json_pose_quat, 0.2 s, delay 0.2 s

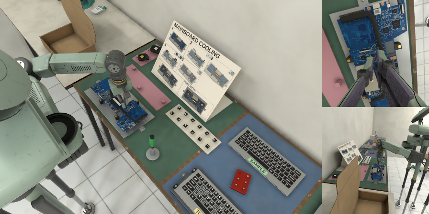R 534 133 87, 0 -1 -100, -97 23 -1, 6. Base. Camera 227 -493 974, 38 45 -81, 76 -65 0
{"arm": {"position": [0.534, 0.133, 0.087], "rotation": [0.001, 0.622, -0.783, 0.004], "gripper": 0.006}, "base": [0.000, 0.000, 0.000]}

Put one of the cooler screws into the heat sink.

{"arm": {"position": [0.508, 0.217, 0.072], "rotation": [-0.001, 0.609, -0.793, -0.002]}}
